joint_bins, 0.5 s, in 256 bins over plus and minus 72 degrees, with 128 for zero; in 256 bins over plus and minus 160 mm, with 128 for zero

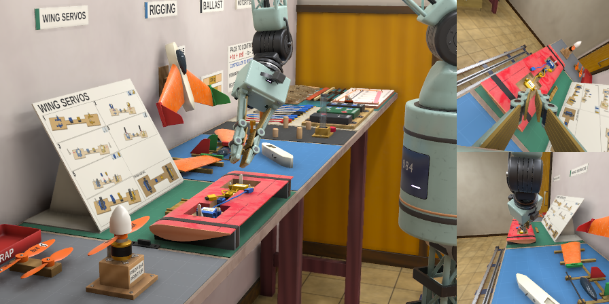R joints 23 43 143 111 46 130, 611 -2 97, 44 54 -71, 88 -9 47, 14. Torso joints 199. Base. Camera 1166 1566 504, -31 -92 -23, -95 31 0

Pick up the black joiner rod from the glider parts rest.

132 124 126 119 121 65 20 128 128 128 128
